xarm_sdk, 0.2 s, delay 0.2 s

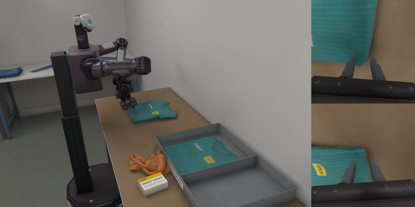R 309 -113 862, 23 0 -97, -97 0 -23, 35. L 308 104 863, 24 0 -97, -97 0 -24, 34. Base. Camera 12 -1690 1645, 26 88 -40, 95 -31 -5
right.set_servo_cartesian([308.8, -112.8, 862.2, -166.7, 0.1, -89.7])
right.set_gripper_position(268)
left.set_servo_cartesian([307.9, 103.6, 862.6, -166.3, 0.1, -89.9])
left.set_gripper_position(266)
base.move(0.0, 0.0, 0.0)

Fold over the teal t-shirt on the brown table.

right.set_servo_cartesian([307.4, -117.7, 913.6, -170.1, 0.4, -92.1])
right.set_gripper_position(345)
left.set_servo_cartesian([306.5, 106.4, 912.9, -169.7, 0.4, -91.9])
left.set_gripper_position(351)
